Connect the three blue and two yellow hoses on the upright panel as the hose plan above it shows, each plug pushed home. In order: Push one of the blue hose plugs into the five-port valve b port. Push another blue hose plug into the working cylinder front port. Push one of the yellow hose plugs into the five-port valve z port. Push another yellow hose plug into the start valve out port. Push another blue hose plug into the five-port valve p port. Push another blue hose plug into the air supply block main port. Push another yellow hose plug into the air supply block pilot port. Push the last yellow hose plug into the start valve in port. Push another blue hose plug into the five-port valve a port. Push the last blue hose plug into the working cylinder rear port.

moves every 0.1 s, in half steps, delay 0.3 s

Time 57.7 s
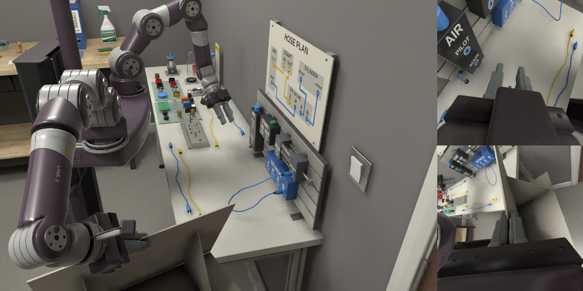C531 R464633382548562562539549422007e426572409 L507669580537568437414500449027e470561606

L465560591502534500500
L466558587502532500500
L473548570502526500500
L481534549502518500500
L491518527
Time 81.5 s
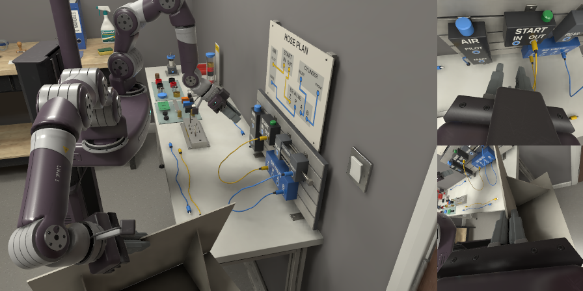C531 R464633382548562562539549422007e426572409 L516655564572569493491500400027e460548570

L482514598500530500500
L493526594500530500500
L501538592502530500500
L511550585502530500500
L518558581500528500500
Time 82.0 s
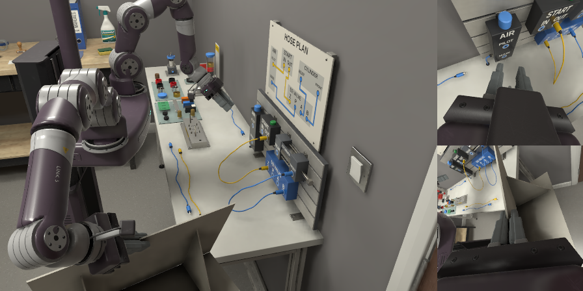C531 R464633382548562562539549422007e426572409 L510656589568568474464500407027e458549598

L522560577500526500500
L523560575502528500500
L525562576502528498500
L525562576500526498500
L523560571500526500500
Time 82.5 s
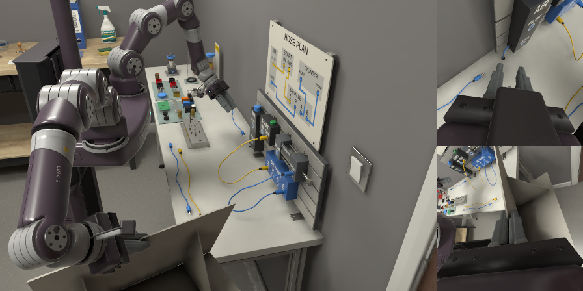C531 R464633382548562562539549422007e426572409 L514670612558568456440499420027e462566621

L522556569502526500500
L519546554502520498500
L514532537502512498500
L507514518502506498500
hold
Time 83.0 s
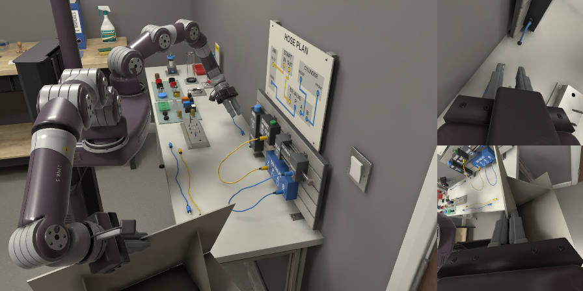C531 R464633382548562562539549422007e426572409 L520687632544568442421499438027e466593633

hold
hold
hold
hold
L500498500
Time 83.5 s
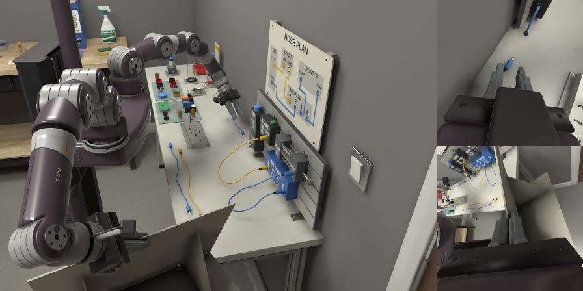C531 R464633382548562562539548421007e426572409 L522691637541569440418500443027e466603635

hold
L500498500
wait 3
L508516487498500500504
L517532475498500500508
L520542471
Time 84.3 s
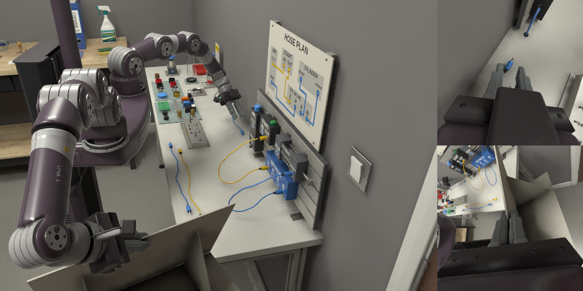C531 R464633382548562562539549421007e426572409 L522691636541568440418500443027e466603634

L519542475500500498500
L513540482
L506534489
L501518496
hold
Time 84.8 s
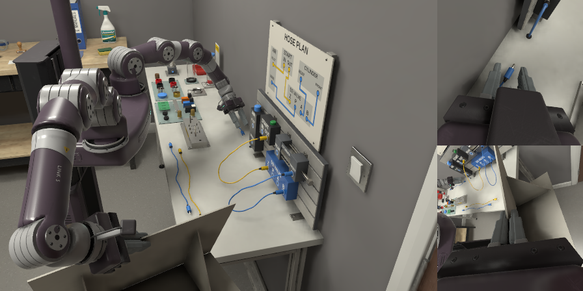C531 R464633382548562562539549422007e426572409 L527700630541568439417500444035e469610632

hold
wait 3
L497500504
hold
hold
hold
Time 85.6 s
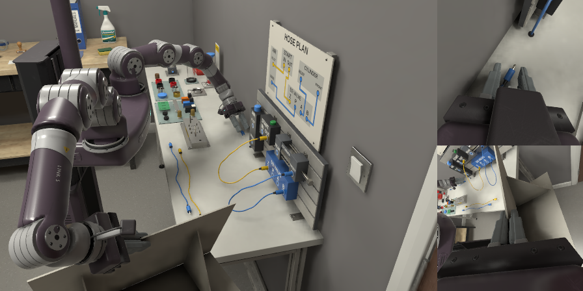C531 R464633382548562562539549422007e426572409 L528704629542568439418500443035e470615630

L500506500
L500512500
L500514500
L498512500
hold
hold
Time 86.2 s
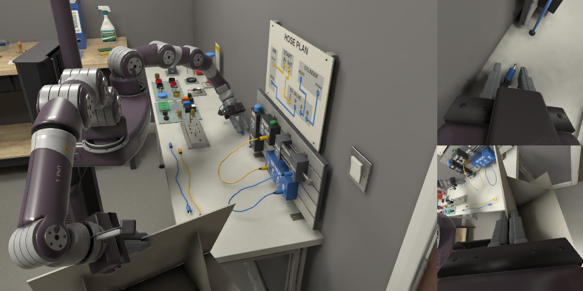C531 R464633382548562562539549422007e426572409 L528705629542568439418500443035e470617630

hold
L498498502500500500465
hold
hold
hold
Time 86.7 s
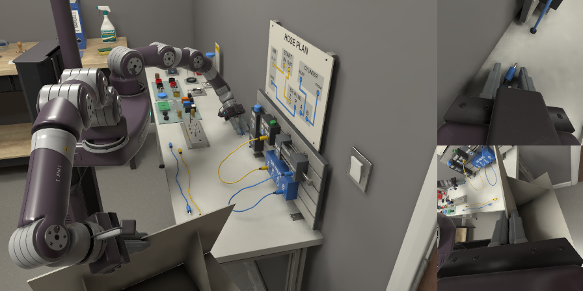C531 R464633382548562562539549422007e426572409 L528707629542568439418500443035e469619630

hold
hold
L486482497
L472460495
L457438490
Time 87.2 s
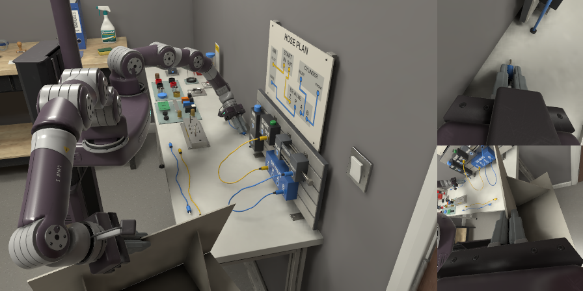C531 R464633382548562562539549422007e426572409 L528707629542568439418500443013e469619630

L448424482500500502500
L454418465498494502500
L463422446498490502500
L477428429498484500500
L489434419498480500500
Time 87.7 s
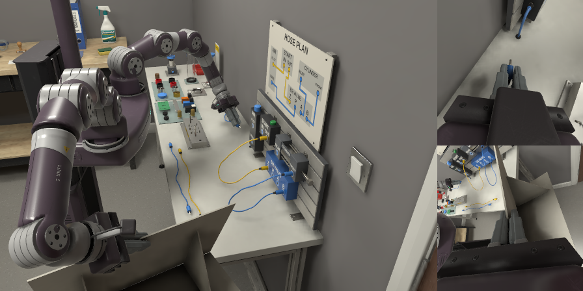C531 R464633382548562562539548421007e426572409 L519693626543568441419501442013e468600632

L492438413498478502500
L492438413498478502500
L491438415498478500500
L491440415498478500500
L494442413498478500500
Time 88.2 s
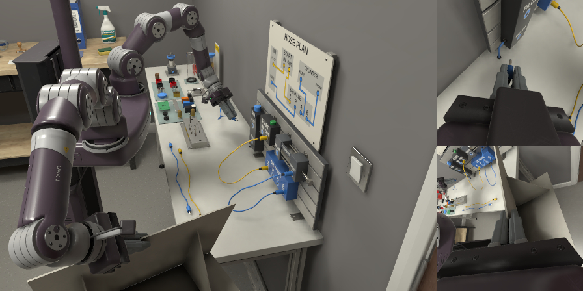C531 R464633382548562562538548421007e426572409 L514675606553568450431500428013e466573622

L494444413498478500500
L498450410498476500500
L503460405498476500500
L508474404498478500500
L510484402498478500500
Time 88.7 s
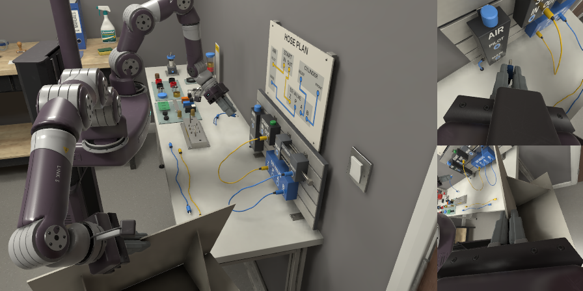C531 R464634382548562562538548421007e426572409 L513660582563568463449500414013e463554600

L514492401498476500500
L516496399498476500500
L516498401498476500500
L516498401498476500500
L516500401500478500500
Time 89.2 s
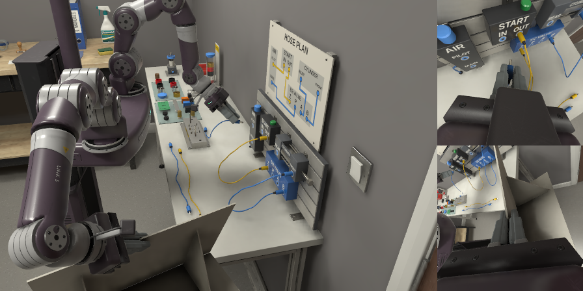C531 R464633382548562562538548421007e426572409 L516655555569569478470500405013e460548573

L516502401500476500500
L513516405498474500500
L510536412498474500500
L507560428498474500500
L502578443498474500500
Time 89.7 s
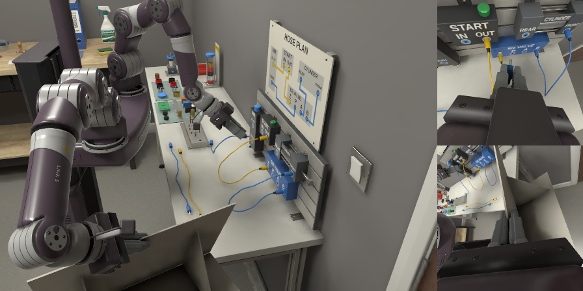C531 R464633382548562562538548421007e426572409 L521656528573569494492501400013e458551548

L502590458498474500500
L503594472498478500500
L519584508498484500500
L535570541500490500500
L546552557498494500500
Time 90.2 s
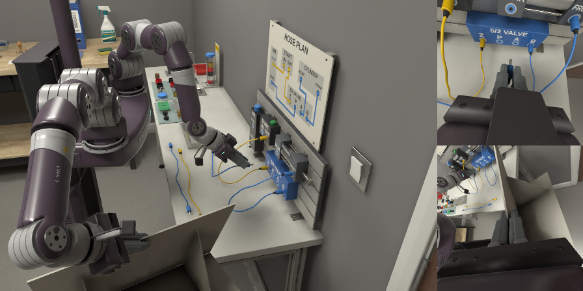C531 R464634382548562562538548421007e426572410 L522675511572569512516500401013e461569525

L548536558498498500500
L547524543
L540514526
L522506512
L507500507
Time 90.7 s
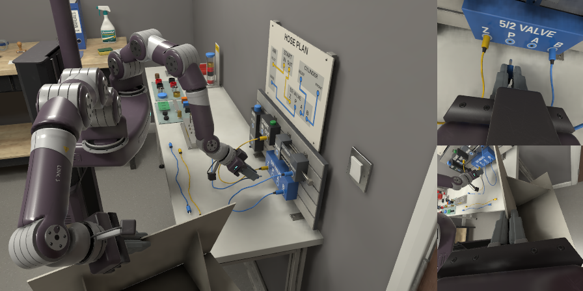C531 R464633382548562562539549421007e426572410 L533691520570569516523500403013e471586526

hold
hold
hold
L499498504
L499498504
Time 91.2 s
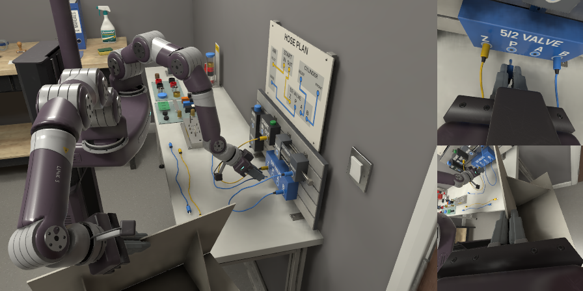C531 R464633382548562562539549422007e426572409 L537693522571569516523500403013e474589529

L499498504
hold
hold
hold
L509496506
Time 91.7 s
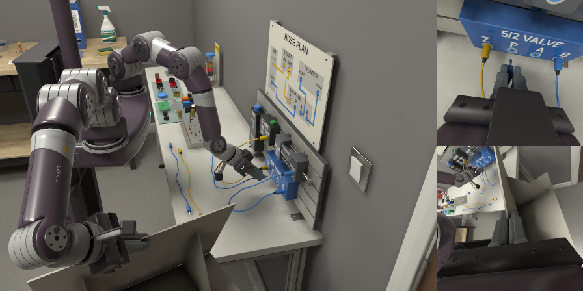C531 R464633382548562562539549422007e426572409 L537693522571569516523500403013e474589529

L519494508500498498500
L519494510
L513496506
L511498504
L511498506
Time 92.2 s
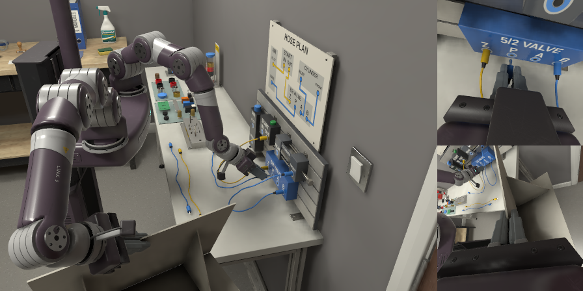C531 R464633382548562562539549422007e426572409 L540693523571568517524500403013e475590530

L511498506
L511496508
L509496506
hold
L503498505
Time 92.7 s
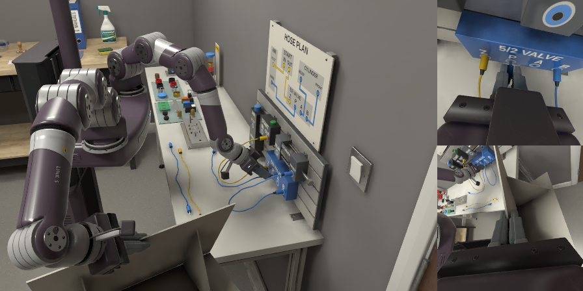C531 R464633382548562562539549422007e426572409 L543693523571569517523500403013e477590531

hold
hold
L511496506
L519496510
L524496511
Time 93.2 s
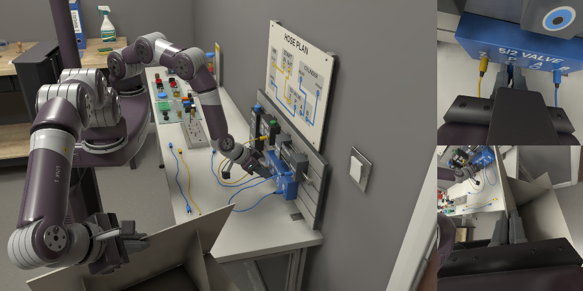C531 R464633382548562562539549422007e426572410 L543693523571569517523500403013e477591531

L528496511
hold
L521496508501500496500
hold
hold
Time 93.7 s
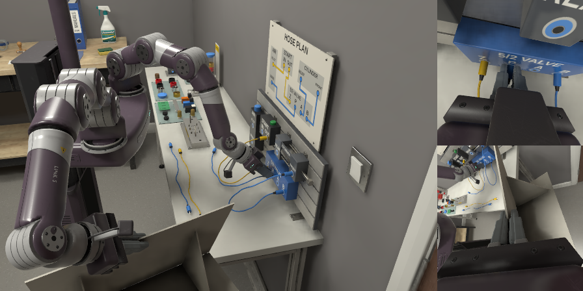C531 R463633382548562562539548422007e426572410 L545693524570570516523500403013e478591532

L513496506
L505496505
L499498504
L494498501
hold
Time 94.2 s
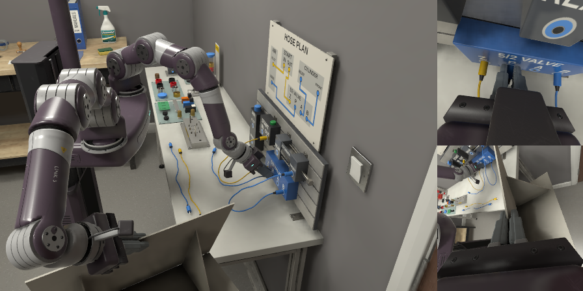C531 R463633382548562562539549422007e426572410 L545693524570570516523500403013e478591533

L493498503
hold
hold
L495498503500500500514
L498498502
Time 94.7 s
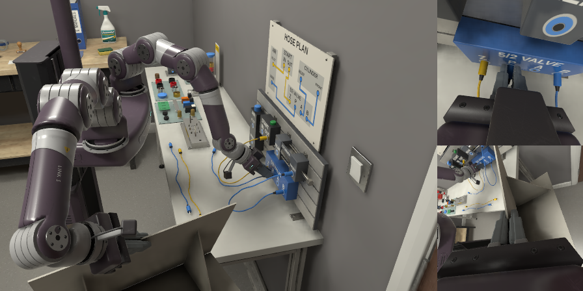C531 R464633382548562562539549422007e426572410 L545693524571569517523500403013e478591532

L500498502
L500498502
hold
hold
hold
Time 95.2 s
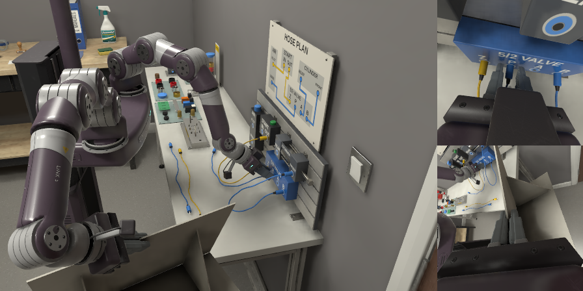C531 R464633382548562562539549422007e426572409 L545693524571568517523500403027e478591532

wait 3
L498498502
hold
hold
L478480498
L460460495500498500500
L452438495500492500500
L453424502500484500500
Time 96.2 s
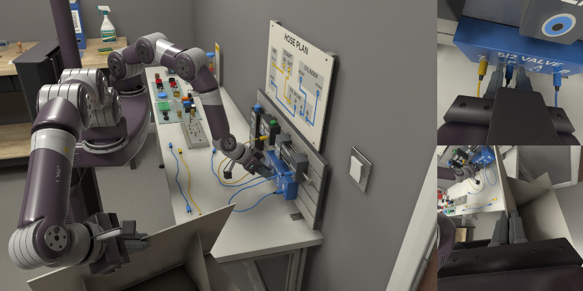C531 R464634382548562562539549422007e426572409 L544692524571569517523500403027e478591532

L456410508500476500500
L457400514500468500500
L452400528500464500500
L447410545502462500500
L445432569502460500500
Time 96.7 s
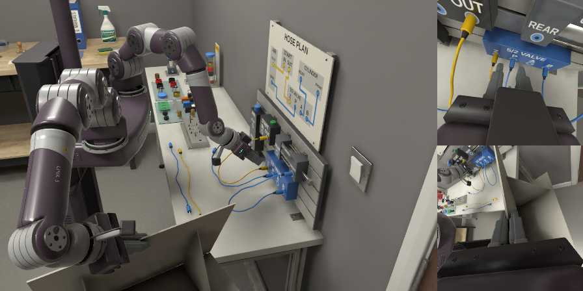C531 R464633382548562562539549422007e426572409 L533673524568568525535500406027e469574529

L447458590502460500500
L448480604500460500500
L450500609500464500500
L450518607502464502500
L449534600502462502500
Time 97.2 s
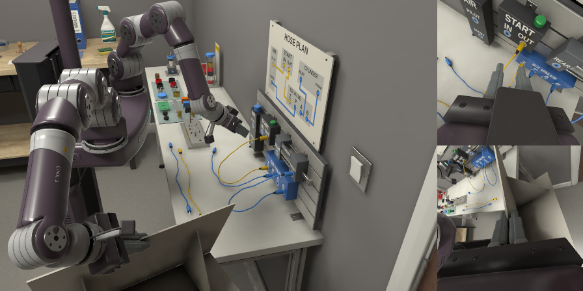C531 R464633382548562562539549422007e426572409 L519655540557568547564499423027e461556534

L447554588502462500500
L447570578502464500500
L451580568500466500500
L452584562500468500500
L453586558500468500500
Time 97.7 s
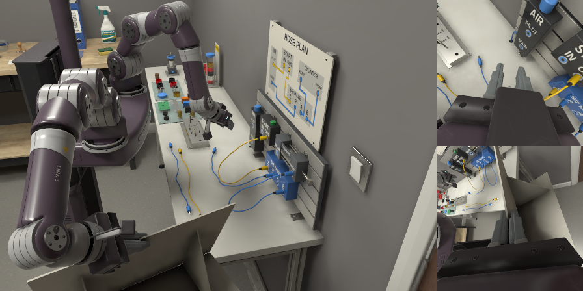C531 R464633382548562562539549422007e426572409 L506665565538568563586500448027e465558540

L453582554500470500500
L461564544500476500500
L472542531498484500500
L485522518498492500500
hold
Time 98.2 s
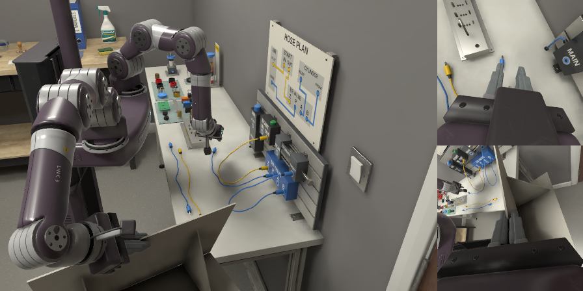C531 R464633382548562562539549422007e426572409 L494687581518567572597501475027e476577542

hold
hold
L502514513
L506530525500498498500
L504538531
L505540527498498500500
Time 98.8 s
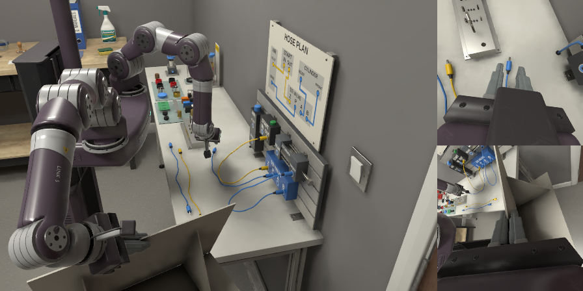C531 R464634382548562562539549422007e426572409 L492691584514568572598500481027e479583544

L503536519
L500530512
L499516506
hold
hold
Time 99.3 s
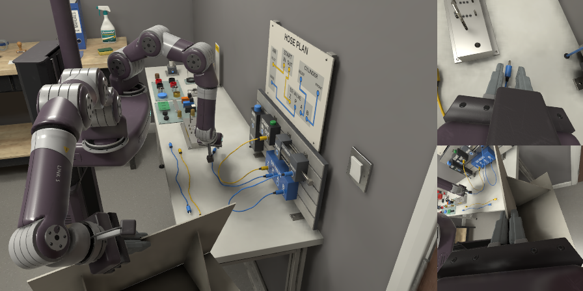C531 R464633382548562562539549422007e426572409 L493701590513568572598500483027e483592549

hold
L499508506
L498518510500498498500
L499520508
L497514504500500500500
L498506502
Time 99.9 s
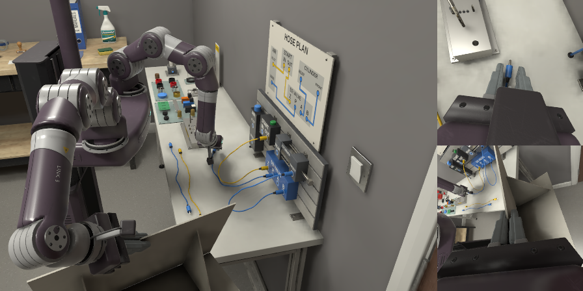C531 R464633382548562562539549422007e426572409 L494704590513568572598500482027e483595550

L498502502
hold
L498500502500500500473
hold
hold
